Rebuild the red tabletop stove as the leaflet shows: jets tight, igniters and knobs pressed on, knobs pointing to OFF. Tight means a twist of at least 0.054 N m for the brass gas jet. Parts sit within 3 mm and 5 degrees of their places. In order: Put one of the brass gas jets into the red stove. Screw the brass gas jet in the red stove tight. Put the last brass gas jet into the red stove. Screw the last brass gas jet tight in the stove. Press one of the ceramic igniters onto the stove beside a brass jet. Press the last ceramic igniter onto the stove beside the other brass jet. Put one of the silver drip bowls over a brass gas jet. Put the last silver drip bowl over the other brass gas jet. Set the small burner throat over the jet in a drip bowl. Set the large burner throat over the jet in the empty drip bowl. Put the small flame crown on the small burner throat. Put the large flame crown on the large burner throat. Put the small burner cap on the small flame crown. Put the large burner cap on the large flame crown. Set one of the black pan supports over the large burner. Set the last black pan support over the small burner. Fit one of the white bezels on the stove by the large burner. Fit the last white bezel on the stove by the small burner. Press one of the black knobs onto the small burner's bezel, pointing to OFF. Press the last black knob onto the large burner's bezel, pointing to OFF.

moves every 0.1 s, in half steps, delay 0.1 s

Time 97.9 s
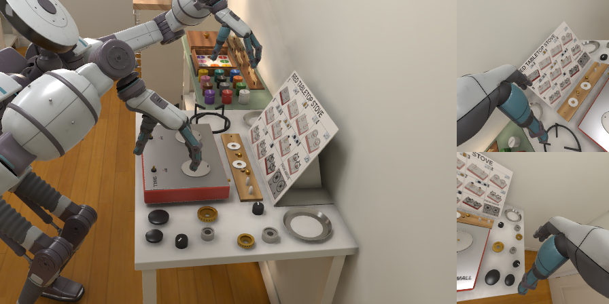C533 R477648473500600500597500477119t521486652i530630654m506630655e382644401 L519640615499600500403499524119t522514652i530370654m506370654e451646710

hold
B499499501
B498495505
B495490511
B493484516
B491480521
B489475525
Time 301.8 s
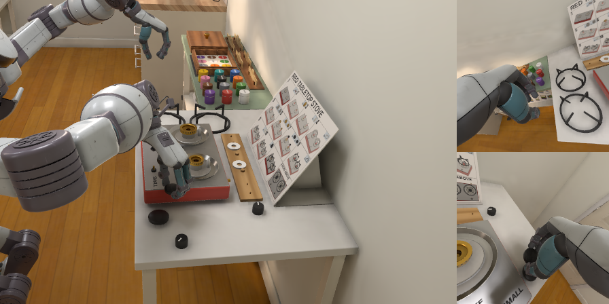C533 R481684499501600498568498427038t522527653i534585655m509585654e437614410 L446653648500600500414500449024t521464653i534420654m509420655e334645692

R537470601500494500500
R539474599e534476595
R536480597501496499500
R532484589501496499500
R523496564
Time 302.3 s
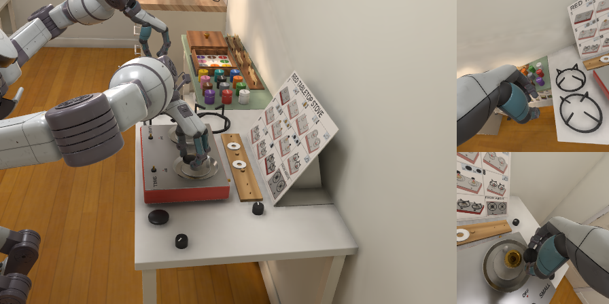C533 R491678525501600498571498429038t522527653i534585655m509585654e446609435 L446653648500600500414500449024t521464653i534420654m509420655e334645692

R515504538501498499500
R508506517
hold
hold
hold
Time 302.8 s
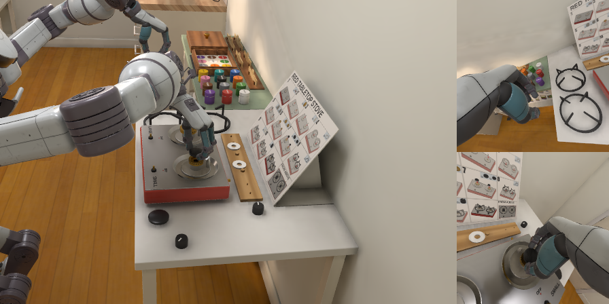C533 R493679530501600498571498430038t522527653i534585655m509585654e448610440 L446653648500600500414500450024t521464653i533420654m509420655e334645692

hold
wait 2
R499502499503500497500
R497508497504500496500
R497516497
R500520500501500499500
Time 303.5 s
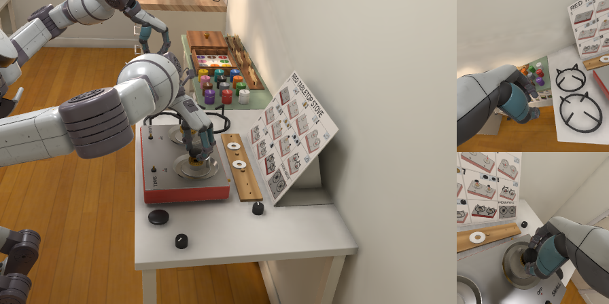C533 R493680530503600500571498430038t522527653i534585655m509585654e448611438 L446653648500600500414500449024t521464653i534420654m509420655e334645692

R501518501
R500512500
hold
hold
hold
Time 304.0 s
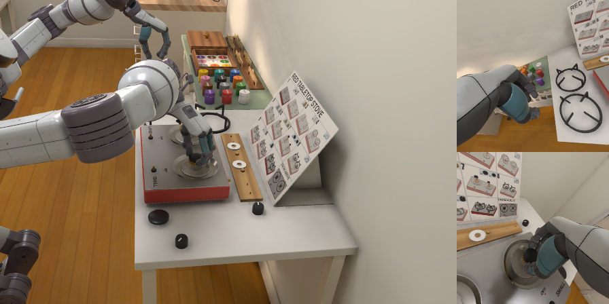C533 R493683530504600501571498430038t522527653i534585655m509584654e449613438 L446653648500600500414500449024t521464653i533420654m509420655e334645692

hold
Rt500511498i499494499m500495499
Rt500504500i500498500m500498500
Rt500499500i500501500m500501500
hold
Ri500501500
Rt500499500i500501500m500501500
Rt500497500i500503500m500503500
Rt500495500i500506500m500508500
Rt500497500m500506500
Rt500499500
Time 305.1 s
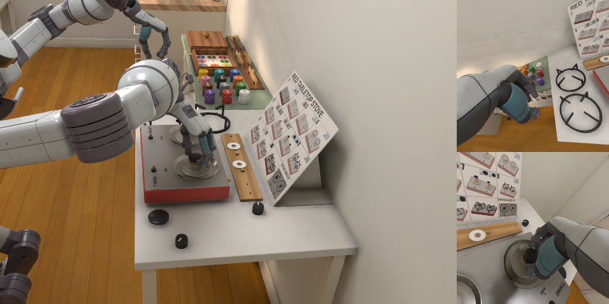C533 R493683530504600501571498430047t521522653i534590655m509590655e449613438 L446653648500600500414500449024t521464653i534420654m509420655e334645692

Rt500502500
hold
R500496500
R500482500
R497468494500498500500t500499500i500501500m500502500
R485464473500494500500t500495500i500505500m500505500e479476464
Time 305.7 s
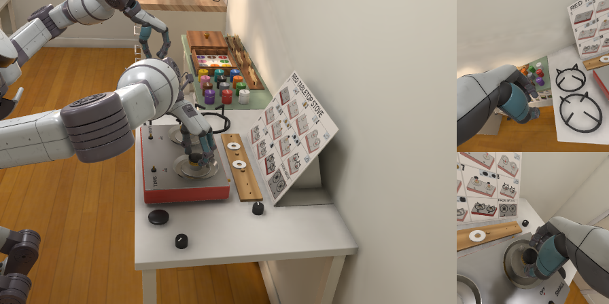C533 R493681530504600501571498430050t521523653i534593655m509593655e448611437 L446653648500600500414500449024t521464653i533420654m509420655e334645692

R471472445499488501500t500492500i500508500m500508500
R460484422499482501500t500493500
R453500409499478501500
R451514405499478501500
R451524408499480501500
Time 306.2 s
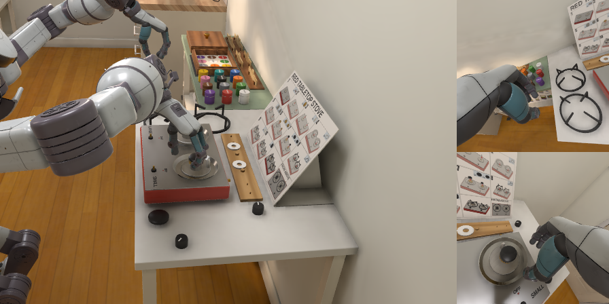C533 R485676515503600500580497440066t521515653i534601655m509601655e440610419 L446653648500600500414500450024t521464653i534420654m509420655e334645692

R453534412499480504500e444532395
R454542416497480503500
R461554429499482501500e456564415
R469564446499488501500e471576430
R483558466499494501500
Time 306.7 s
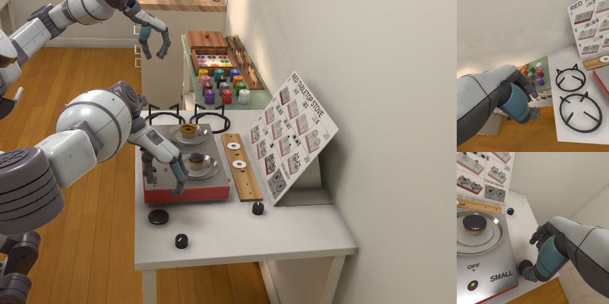C533 R472686492503600499590497456066t521515653i534601655m509601655e426621392 L446653648500600500414500450024t521464653i533420654m509420655e334645692

R493540487
R499520499
R499508501
R500502500500498500500
hold
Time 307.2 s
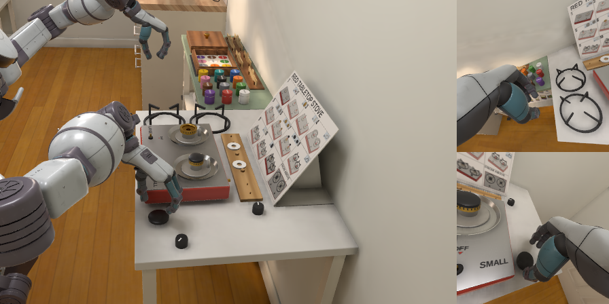C533 R470695488502600499591497458066t521515653i534601655m509601655e425629387 L446653648500600500414500449024t521464653i534420654m509420655e334645692

hold
hold
hold
R499516499
R500534497
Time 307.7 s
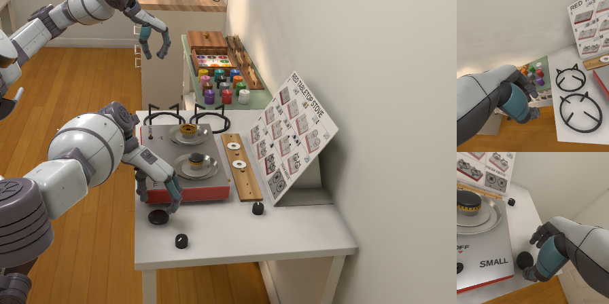C533 R470696488503600499591497459066t521515653i534601655m509601655e425629386 L446653648500600500414500449024t521464653i534420654m509420655e334645692

R500544497
R500542500
R497534500
R497524500
R500512500
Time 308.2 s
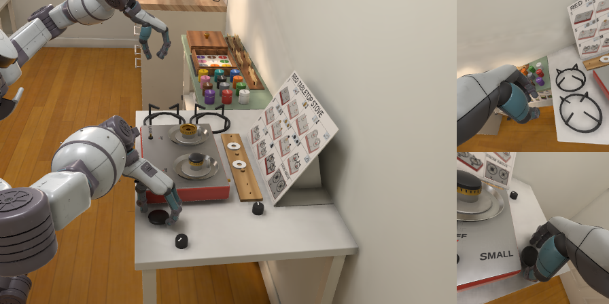C533 R470706487502600499591497459066t521515653i534601655m509601655e426634387 L446653648500600500414500449024t521464653i534420654m509420655e334645692

R500506500
Re499492499
hold
R500500500
hold
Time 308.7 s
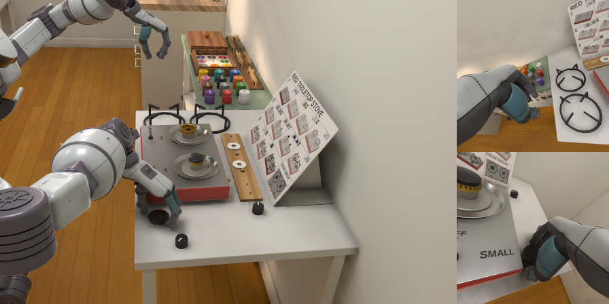C533 R470707487502600499591497459066t521515653i534601655m509601655e426634387 L446653648500600500414500449024t521464653i533420654m509420655e334645692

R500502500
R500504500
hold
Rt500499500
hold
R500504500500500500500
Rt500502500i500498500m500498500
R501502499t500505500i500495500m500495500
R501498499m500495500
Rt500505500i500495500m500495500
R501502499t500504500i500494500m500495500
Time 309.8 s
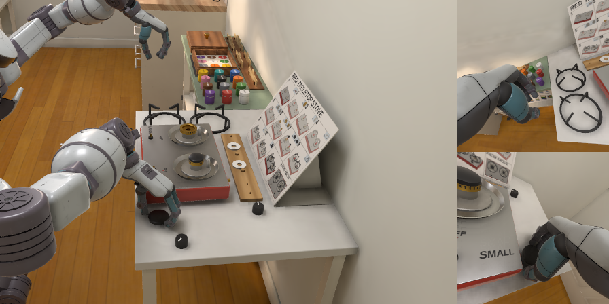C533 R470707487502600499591498459059t521518653i534597655m509597655e426634386 L446653648500600500414500449024t521464653i534420654m509420655e334645692

Rt500504500i500494500m500495500
Rt500504500i500500499m500494500
Rt499500500i500498500m500499500
Rt500505499i499495499m500498499
Rt500511499i499492499m500495498
Rt501515498i499492499m500493498
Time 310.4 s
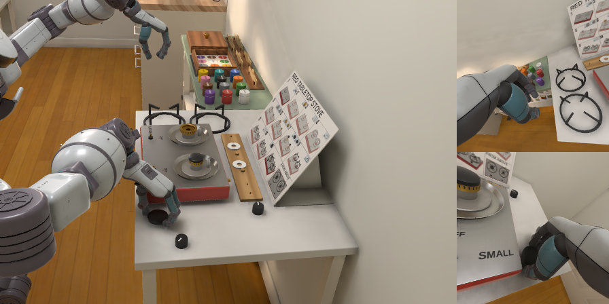C533 R470707487502600499591498459050t521521653i534592655m509591654e426634386 L446653648500600500414500449024t521464653i533420654m509420655e334645692

Rm500494498
Rt501515498i499492499m500493499
hold
R500498500
R500484500
R500462503
R501432510500502500500
R504410518e501454518
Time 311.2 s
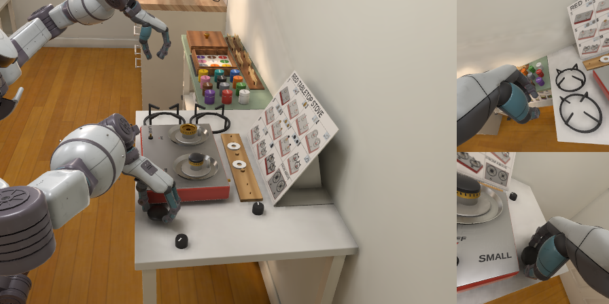C533 R470699488502600499591498458050t521521653i534591655m509591655e425631387 L446653648500600500414500449024t521464653i534420654m509420655e334645692

R508402537500504500500e512440535
R508406554
R511418574499506501500
R513428585499508501500
R516444596500508500500e547446599
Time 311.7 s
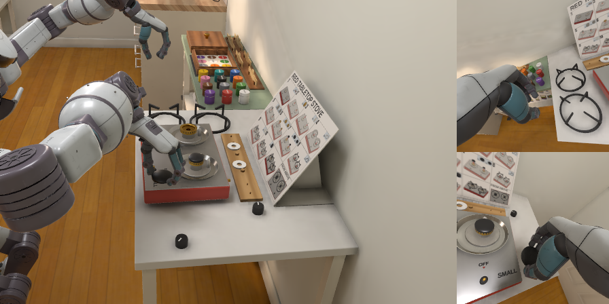C533 R473676503502600499589498454050t521521653i534591655m509591655e433617402 L446653648500600500414500449024t521464653i533420654m509420655e334645692

R516458602499508499500e547452611
R515470606499508499500e546460615
R515480609500508500500e541470616
R516488610501510499500e537478618
R516496610501510499500e533486619
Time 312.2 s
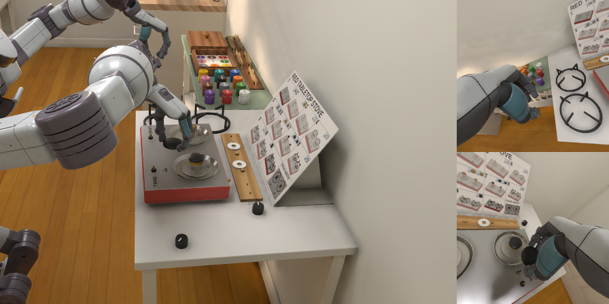C533 R476669529501600498585498448050t521521653i534591655m509591655e443608426 L446653648500600500414500449024t521464653i533420654m509420655e334645692

R517502612501508499500e527492619
R516506610500508500500e523498618
R515512609500510500500e519504619
R516518608501510499500
R515526603501508499500
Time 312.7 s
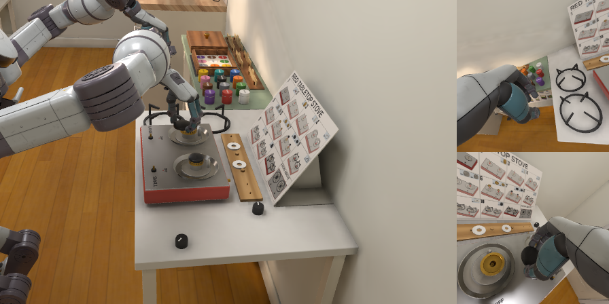C533 R481671561501600498580498440050t521521653i534591655m509591655e451607465 L446653648500600500414500449024t521464653i534420654m509420655e334645692

R513530591501506499500
R509528564500504497500
R505524537
R503514514503502497500
hold
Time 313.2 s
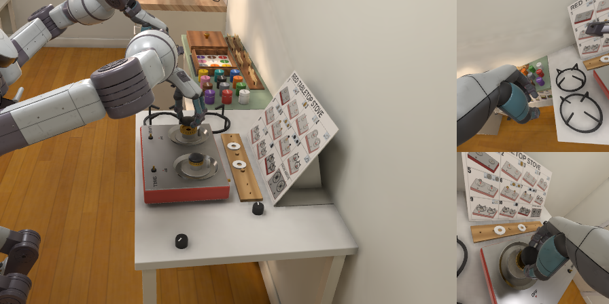C533 R483678576501600498577497437050t521521653i534591655m509591655e452611481 L446653648500600500414500449024t521464653i533420654m509420655e334645692

R501500499
hold
hold
hold
hold
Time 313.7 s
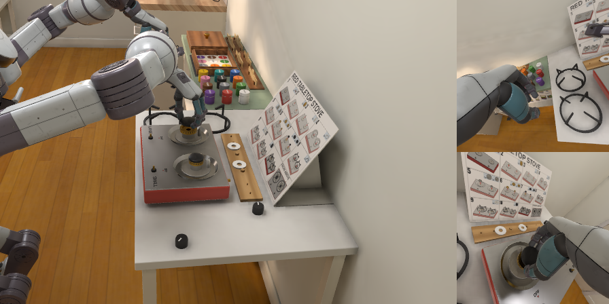C533 R484678576502600499577498436050t521521653i534591655m509591655e452612481 L446653648500600500414500449024t521464653i534420654m509420655e334645692

hold
R500508500
R499516501
R499520501
R499516501
R500512500
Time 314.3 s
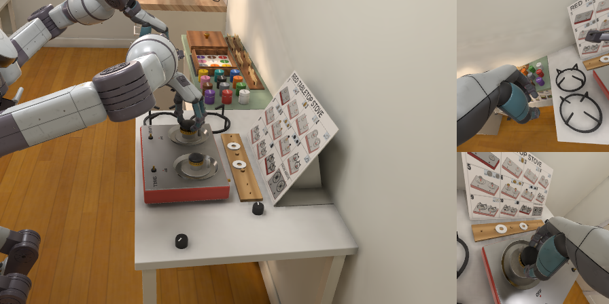C533 R484682577502600499577498436050t521521653i534591655m509591655e453614482 L446653648500600500414500449024t521464653i534420654m509420655e334645692

R500508500
hold
hold
R500500500
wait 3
Rt500508499i500496499m500497499
Rt500501500i500500501m500499500
Rt500499500i500501500m500501500
hold
Rt500499500i500501500m500501500
Rt500499500i500501500m500501500
Rt500495500i500505500m500506500
Ri500506500m500507500
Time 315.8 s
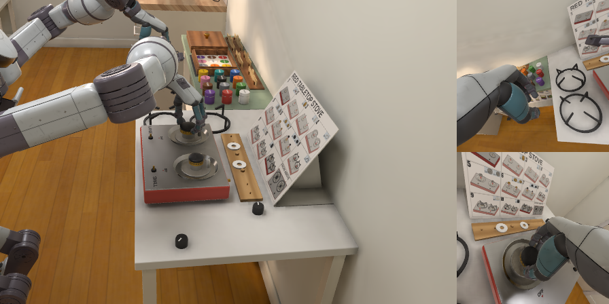C533 R484683577502600499577498436055t521518653i534594655m509593655e453614482 L446653648500600500414500449024t521464653i533420654m509420655e334645692

Rt500498500
Rt500501500m500502499
Rt500502500
hold
R500488500
R500472500
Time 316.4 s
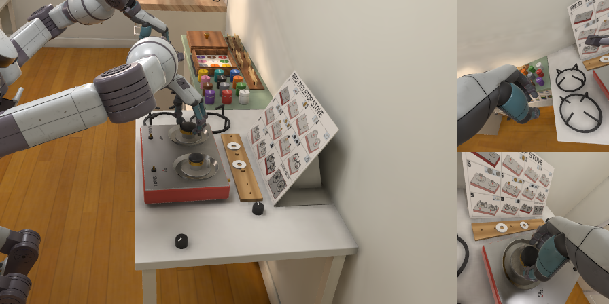C533 R484683577502600499577498436063t521516653i534599655m509599654e453614482 L446653648500600500414500449024t521464653i534420654m509420655e334645692

R500454486500498500500t500504500i500496499m500497500 L500506494501496501500
R500444460500494500500t500505500i500495499m500493500 L502516487504490501500
R502444431500492500500t500505500i500494500m500495500e489464424 L504536476508482506500
R504448410501490501500t500504500i500495500m500495500e488468402 L506562463513476510500
R504456398500488503500t500504500i500495500m500496500e485474388 L507584456515470513500
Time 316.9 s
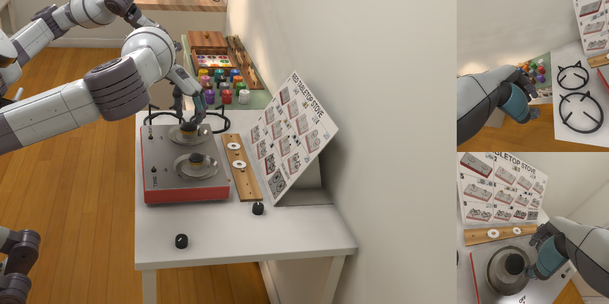C533 R484669564502600499580498441051t521521653i534593655m509593654e451606467 L446660644496600505420500440024t521464653i534420654m509420655e341645691

R504462395499488501500t500504500 L508596453515468513500
R502466394499488501500t500499500i499500500m501500500 L507600456514468514500e586504482
R502468394500488503500t500504500i499498500m500498500 L507596459513470516500e584496480
R502472391501488501500t500501500i500499500m500499500 L506578466510476513500e569488479
R502474391500486500500t500503500 L504556476508484509500e547486485
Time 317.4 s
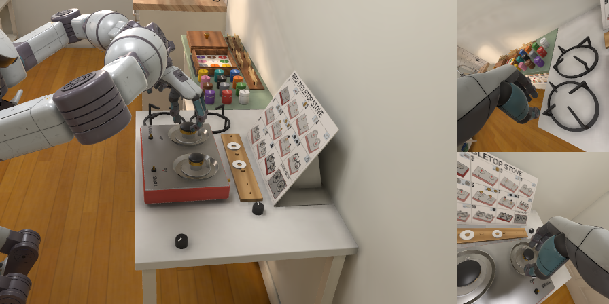C533 R484661539501600499586498450044t522525653i533589654m509590654e446604442 L447683634483598513438500421024t521464653i534420654m509420655e357645687

R501474390499486501500t500501500i500501500 L502532487504492504500
R500476391499488501500 L500514497501496501500
R501480393499488501500 L500504500
R502480391500488503500
R502482391500488503500e447546395 Le500478500
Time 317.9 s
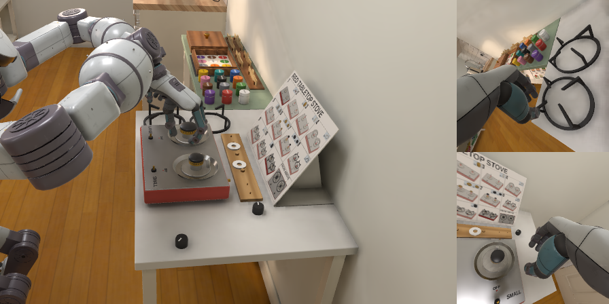C533 R484655509501600499592498461043t522526653i533590654m509589654e435608411 L447689632479597515443500418024t521464653i534420654m509420655e364644685

R502484391500488500500e447558398
R502486388500486500500
R502486388499486501500e440560410
R501488390499488501500e440564419
R504492390499488501500
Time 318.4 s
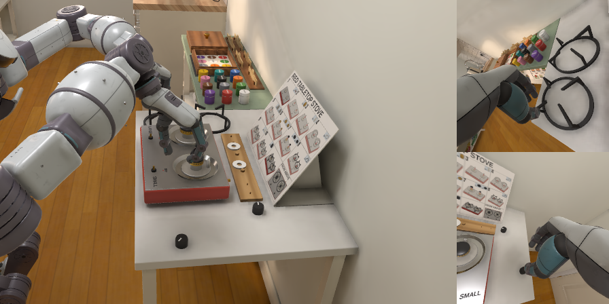C533 R485650477501600500596499474043t522526653i533590654m509589654e416626380 L448689632479597515443500418024t521464653i534420654m509420655e363641684

R504496393500488500500
R502502397501488501500e437558441
R501510415500490500500
R502516442499494501500
R500514472
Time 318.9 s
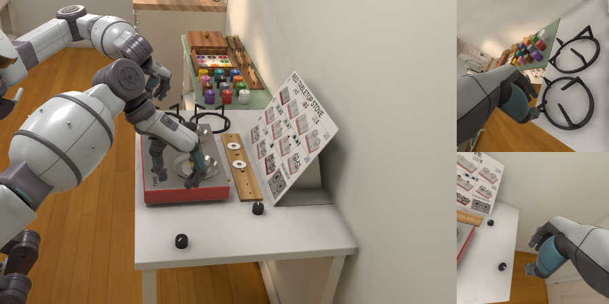C533 R485651453500600500599500483043t522526653i533590654m509589654e401638366 L448689632479597515443500418024t521464653i534420654m509420655e363641684

R500508492 L500502503
hold
hold
hold
L501516501e499492499
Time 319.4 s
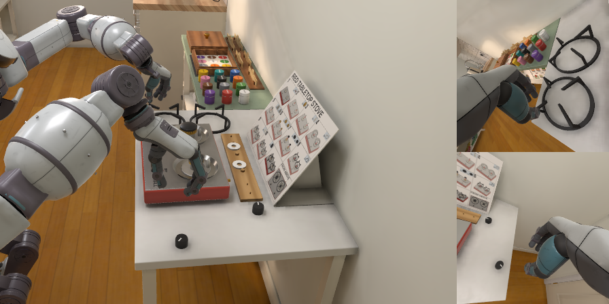C533 R485652452500600500599500483043t522526653i533590654m509589654e400639365 L447689632479597515443500418024t521464653i534420654m509420655e363641684

L503532503e500490497
L503540503e501500499
L501538501t500499500i500501500m500502500e500506500
L499532501t500496500i500504500m500504500
L499522501500500500500t501493499i500503500m500503499
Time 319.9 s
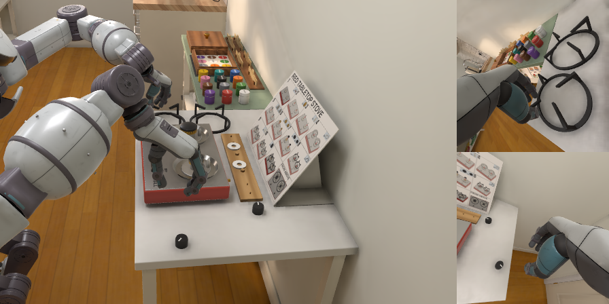C533 R485653452500600500599500483043t522526653i533590654m509589654e400638365 L448697632479597515443500418023t521464653i534420654m509421655e363640684

Lt500499500i500500501m500501500
L499504499t500499500i500501500m500501500
Lt501490497i499506498m500506498
Lt500501500i500503499m500501500
Lt500499501i500504501m500503501
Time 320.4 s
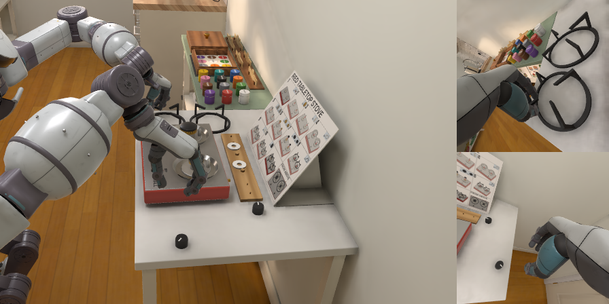C533 R485652452500600500599500483043t522526653i533590654m509589654e400639365 L448699632479597515443500418009t522455652i533426654m509426653e363642685

Li501501501m500502501
Lt500498501i500504500m500505500
Lt500496500i500506500m500505500
Lt500495500i500505500m500505500
Lt500495500i500505500m500499500
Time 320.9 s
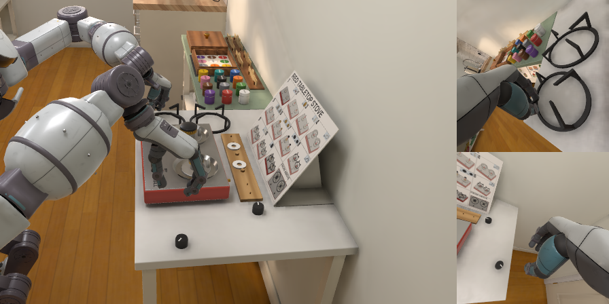C533 R485652452500600500599500483043t522526653i533590654m509589654e400639365 L448699632479597515443500418004t522455653i534431655m509430655e363642685

Lt500497499i500502499m500502499
Lt501486495i498507497m499508496
Lt502476490i497512495m499514494
Lt503470487i497515494m498515492
hold
Lm499515492
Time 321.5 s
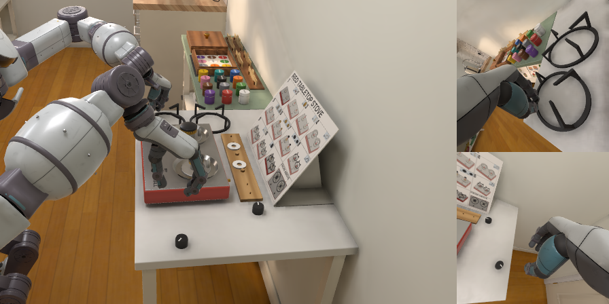C533 R485652452500600500599500483043t522526653i533590654m509589654e400639365 L448699632479597515443500418000t521452653i534434654m508432654e363642685

Li496514494
L500494500
L500486500
L501474499
L501462499
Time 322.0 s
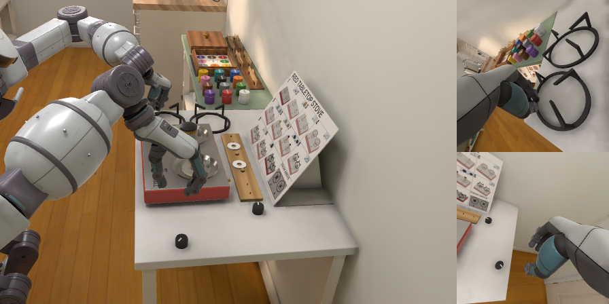C533 R485653452500600500599500483043t522526653i533590654m509589654e400639365 L448698632479597515443500418000t522452653i533434654m511432654e363642685

L503442494
L506416489e510466490
L513402476497500500500e519452485
L520400461496502499500e531444475
L532414444496502499500t503471487m497513494e544440468
